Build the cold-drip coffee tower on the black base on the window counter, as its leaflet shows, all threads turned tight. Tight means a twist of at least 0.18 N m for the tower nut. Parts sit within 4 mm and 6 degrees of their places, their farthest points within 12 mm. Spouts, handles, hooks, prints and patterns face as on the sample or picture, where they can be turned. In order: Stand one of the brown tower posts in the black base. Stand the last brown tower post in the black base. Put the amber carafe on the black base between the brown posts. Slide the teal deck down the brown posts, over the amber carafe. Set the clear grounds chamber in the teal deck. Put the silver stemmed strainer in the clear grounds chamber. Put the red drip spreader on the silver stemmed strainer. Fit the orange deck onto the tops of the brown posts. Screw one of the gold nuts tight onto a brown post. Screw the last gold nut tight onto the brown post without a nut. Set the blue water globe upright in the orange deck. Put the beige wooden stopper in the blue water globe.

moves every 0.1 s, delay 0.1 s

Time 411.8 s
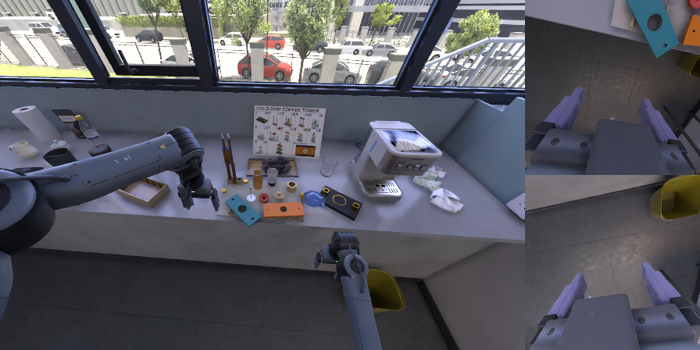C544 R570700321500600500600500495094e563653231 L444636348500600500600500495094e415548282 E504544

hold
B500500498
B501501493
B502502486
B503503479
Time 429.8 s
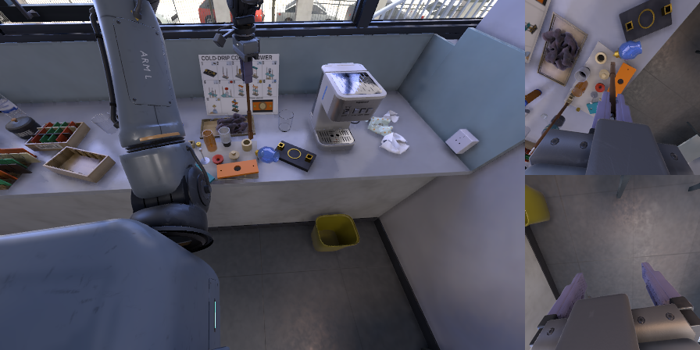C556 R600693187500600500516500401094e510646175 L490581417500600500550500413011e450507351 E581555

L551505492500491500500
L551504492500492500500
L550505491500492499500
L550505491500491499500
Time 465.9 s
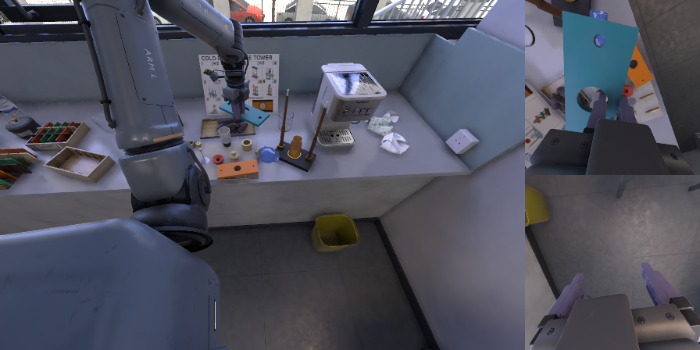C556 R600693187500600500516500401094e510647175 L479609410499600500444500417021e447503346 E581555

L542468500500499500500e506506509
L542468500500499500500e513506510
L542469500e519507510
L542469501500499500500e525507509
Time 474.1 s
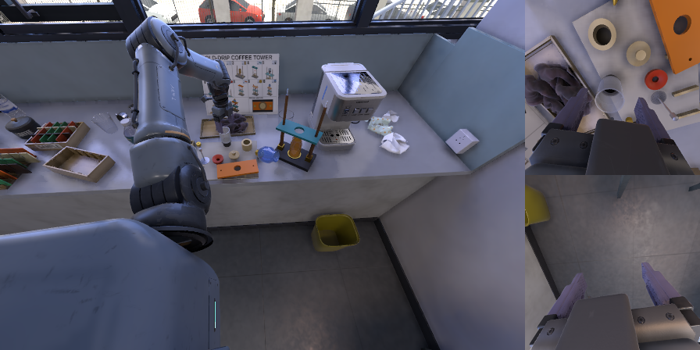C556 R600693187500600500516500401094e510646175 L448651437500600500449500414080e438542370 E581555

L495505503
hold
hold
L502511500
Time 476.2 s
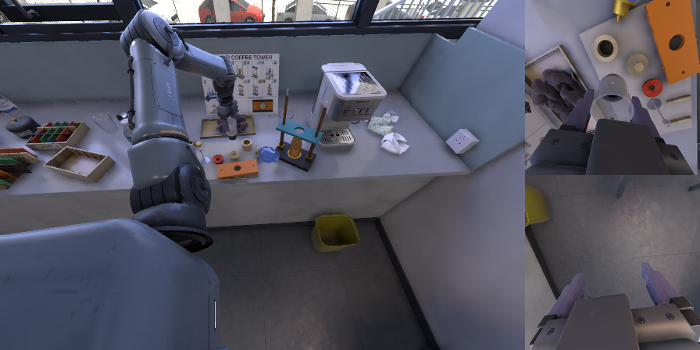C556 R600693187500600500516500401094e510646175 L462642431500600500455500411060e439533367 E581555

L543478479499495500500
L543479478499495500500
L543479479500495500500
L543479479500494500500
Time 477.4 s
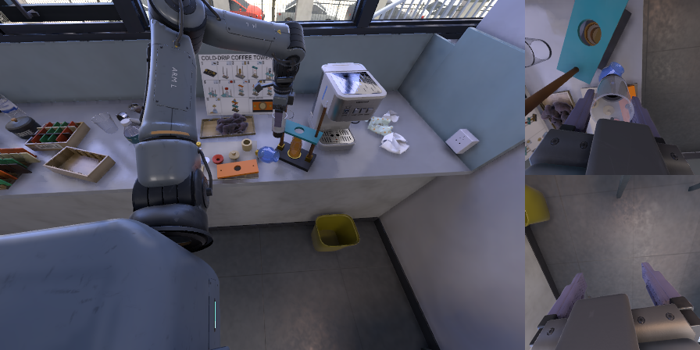C556 R600693187500600500516500401094e510646175 L521614406499600500479500402060e461523364 E581555

L545483513500494499500e550497492
L542492522500495499500
L535503526500496500500
L522515519500497500500
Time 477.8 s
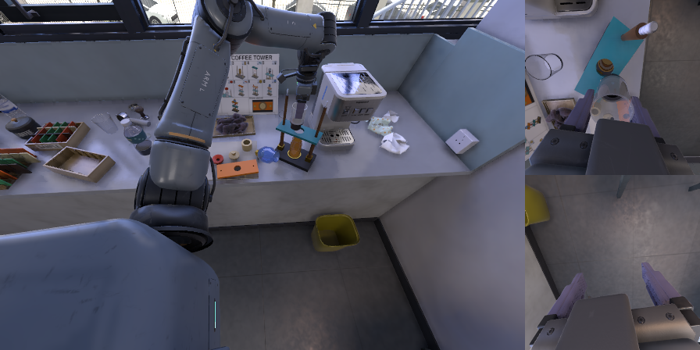C556 R600693187500600500516500401094e510646175 L539610414500600500487499401060e485526361 E581555

L509520509
L501514504
L499505502
hold
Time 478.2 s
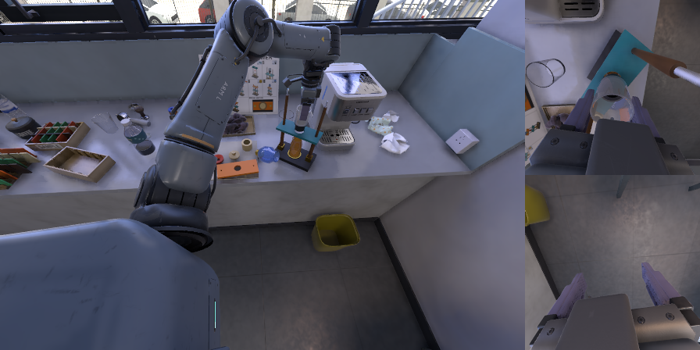C556 R600693187500600500516500401094e510646175 L542616416500600500488500401060e488530362 E581555

hold
L500502500
L501504500
L501506500
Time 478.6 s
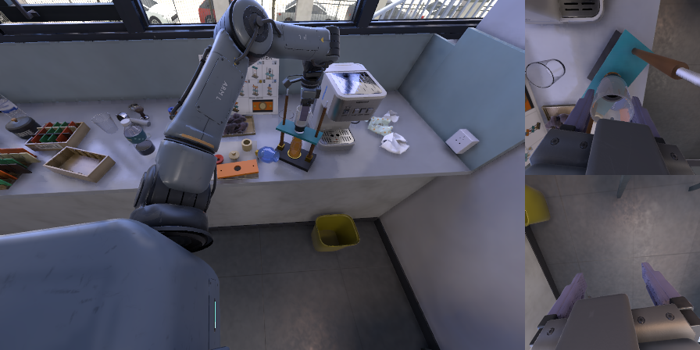C556 R600693187500600500516500401094e510646175 L542617416500600500488500401060e489530362 E581555

L500506500
L500509500
L500512500
L499515500
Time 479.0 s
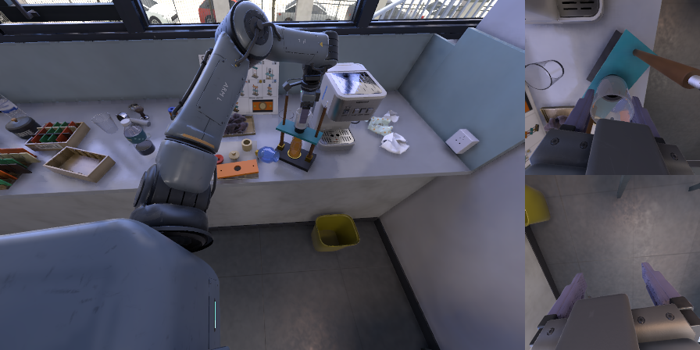C556 R600693187500600500516500401094e510646175 L542621416500600500488500401060e488532363 E581555

L499514500
L500511500
L501507500
hold
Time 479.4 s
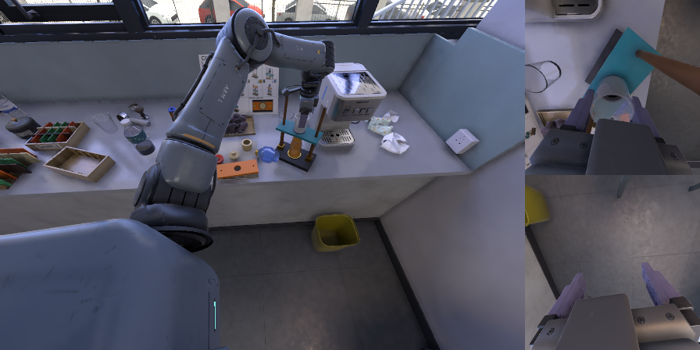C556 R600693187500600500516500401094e510646175 L542626416500600500488500401060e488535364 E581555

hold
hold
L499501500500500500522
hold
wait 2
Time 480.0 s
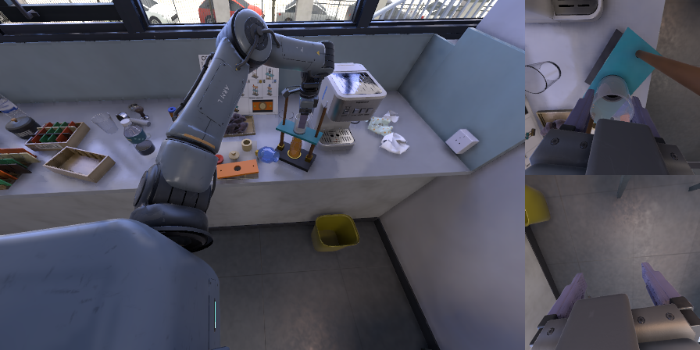C556 R600693187500600500516500401094e510646175 L542626416500600500488500401064e488535364 E581555

L500500500
hold
L500492499
L500478499
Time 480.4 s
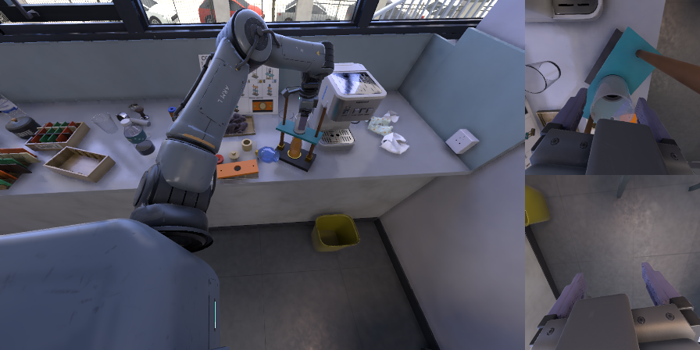C556 R600693187500600500516500401094e510646175 L542626416500600500488500401082e488534364 E581555

L496466494
L489461486500499500500
L480471477
L472490468500499500500
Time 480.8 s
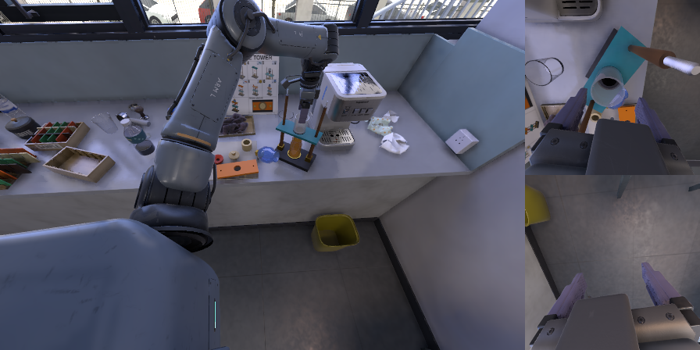C556 R600693187500600500516500401094e510646175 L539611412500600500489500401082e479525362 E581555

L465505467500499500497
L459513473499499501500e447505508
L455517482499499501493e451508506
L452518490e453509503
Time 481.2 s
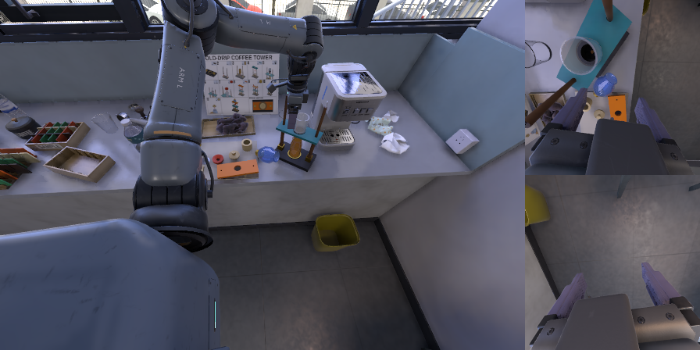C556 R600693187500600500516500401094e510646175 L522614399500600500490500400078e455526366 E581555

L452518495500499500496e456507498
L452518499500498500500e461501493
L451517503500498500495e467496489
L451517505
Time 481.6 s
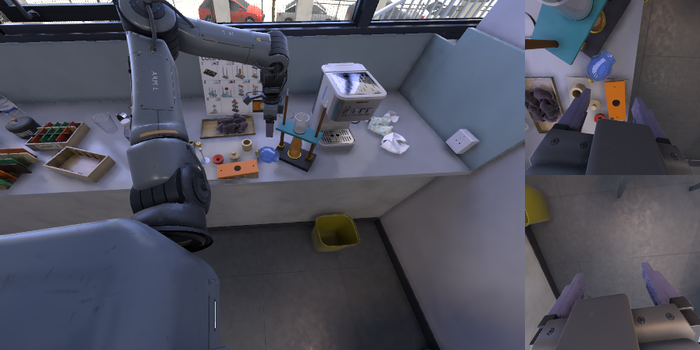C556 R600693187500600500516500401094e510646175 L501622398500600501492501400066e437527363 E581555

L450518505499499501496
L450518506
L451517506500499500495
L451517506
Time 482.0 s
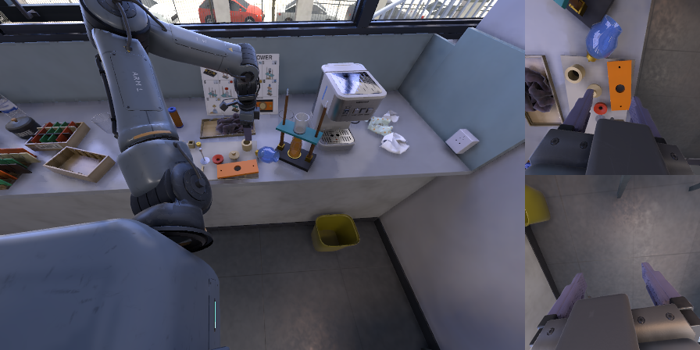C556 R600693187500600500516500401094e510646175 L478630400500600500494500400057e426525357 E581555

L451517505500499500495
L451517505
L452517506501499500496
L451517506501498500500
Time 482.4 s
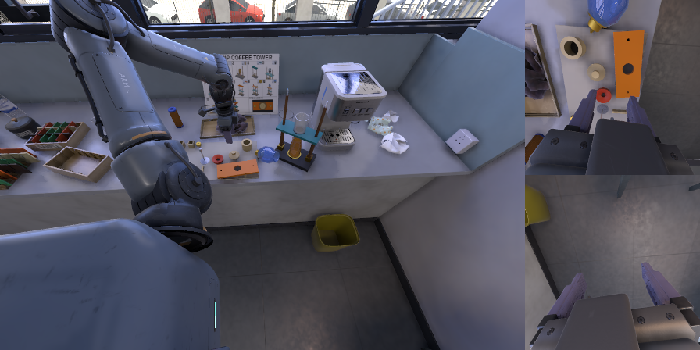C556 R600693187500600500516500401094e510646175 L456638402500600500495500400048e418525352 E581555

L451517505500498501495
L451518506
L453519506500499500496
L455519505
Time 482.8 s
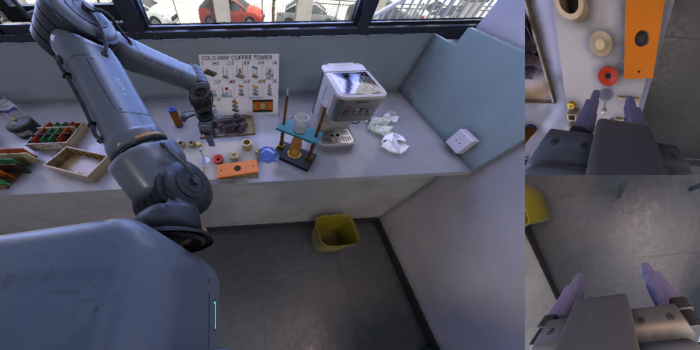C556 R600693187500600500516500401094e510646175 L435646405500600500497500400039e413527351 E581555

L462519503
L474518503
L486513502
L495506501
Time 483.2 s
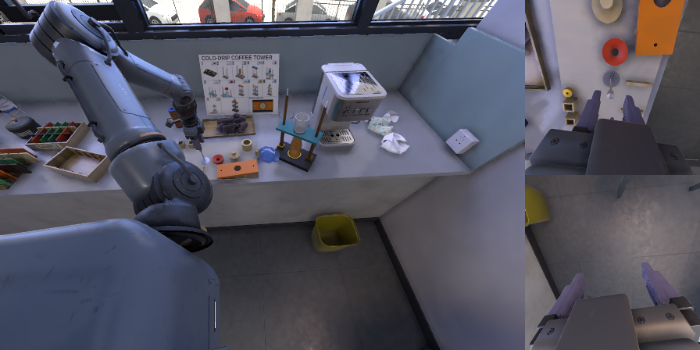C556 R600693187500600500516500401094e510646175 L420654406500600500498500400039e411531352 E581555

L499501500
hold
hold
L500508501500499500500
